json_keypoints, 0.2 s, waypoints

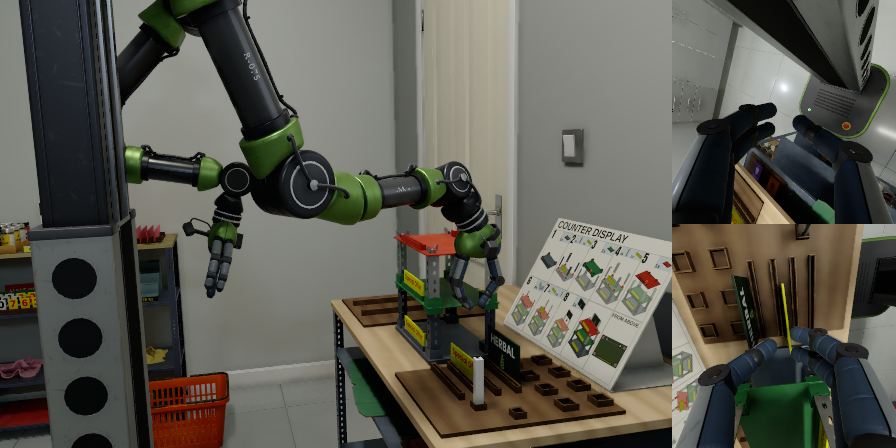R 572 -8 160, -7 -1 -100, -100 1 7, 13, tips 0 -16 145, 12 15 147, -12 14 147. L 75 131 196, -21 -64 -74, -24 77 -59, 17, tips 0 18 145, 12 -16 146, -12 -16 146. Base. Camera 106 -1029 474, 19 97 -14, 98 -19 -3
{"right": {"points": [580.2, -6.1, 280.1, 589.0, -8.0, 159.2, 555.7, -7.7, 161.4], "thumb": [0.0, -15.9, 145.3], "index": [11.5, 14.8, 146.7], "middle": [-11.5, 14.4, 146.7]}, "left": {"points": [99.9, 207.0, 285.3, 70.7, 144.7, 185.3, 79.5, 116.4, 207.2], "thumb": [0.0, 17.8, 145.2], "index": [11.5, -16.0, 146.1], "middle": [-11.5, -16.2, 146.4]}, "base": [0.0, 0.0, 0.000]}

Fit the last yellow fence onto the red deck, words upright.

{"right": {"points": [565.7, -25.1, 217.6, 576.5, -25.3, 97.0, 543.0, -25.7, 98.6], "thumb": [0.0, -15.8, 145.3], "index": [11.5, 15.1, 146.8], "middle": [-11.5, 14.7, 146.8]}, "left": {"points": [99.9, 207.1, 285.3, 70.6, 144.8, 185.2, 79.5, 116.4, 207.2], "thumb": [0.0, 18.4, 145.3], "index": [11.5, -16.7, 146.5], "middle": [-11.5, -16.2, 146.3]}}
